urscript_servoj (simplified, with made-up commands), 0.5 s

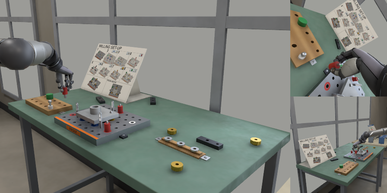R joints 151 90 22 132 58 59 -129, 432 -253 124, 1 1 -100, 100 0 1, 15, tips 12 23 104, 20 51 105, 5 51 105, -8 36 46. Torso joints 756. Base. Camera -369 -1129 421, 83 49 -28, 51 -86 0
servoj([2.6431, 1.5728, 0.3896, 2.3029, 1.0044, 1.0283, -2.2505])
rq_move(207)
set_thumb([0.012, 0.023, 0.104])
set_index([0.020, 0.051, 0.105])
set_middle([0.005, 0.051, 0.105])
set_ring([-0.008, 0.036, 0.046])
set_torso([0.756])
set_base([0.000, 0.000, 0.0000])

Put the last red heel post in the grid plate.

servoj([2.4913, 1.9877, 0.5439, 2.2345, 0.9446, 1.0690, -2.6788])
rq_move(254)
set_thumb([0.013, 0.036, 0.100])
set_index([0.019, 0.045, 0.103])
set_middle([0.005, 0.045, 0.103])
set_base([0.000, 0.000, 0.0001])
